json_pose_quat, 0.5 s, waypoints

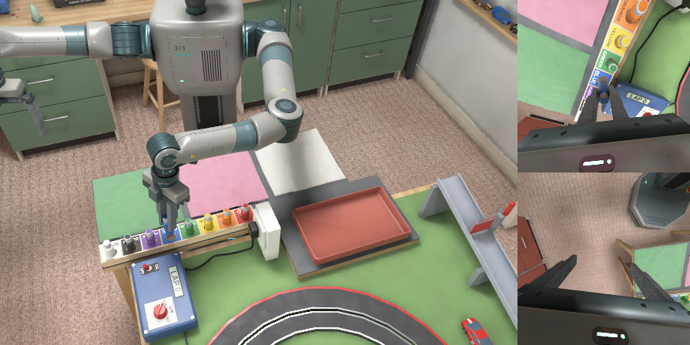R 449 -502 233, 0 0 -100, 0 100 0, 128. L 686 -74 97, 10 -9 -99, 67 74 0, 24. Camera 1424 136 1130, -66 4 -75, 4 100 1
{"right": {"position": [0.449, -0.502, 0.233], "rotation": [0.001, 0.000, -1.000, 0.000], "gripper": 0.128}, "left": {"position": [0.686, -0.074, 0.097], "rotation": [0.064, 0.357, 0.932, -0.025], "gripper": 0.024}}

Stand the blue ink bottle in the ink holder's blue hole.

{"right": {"position": [0.449, -0.502, 0.232]}, "left": {"position": [0.685, -0.074, 0.079], "gripper": 0.021}}
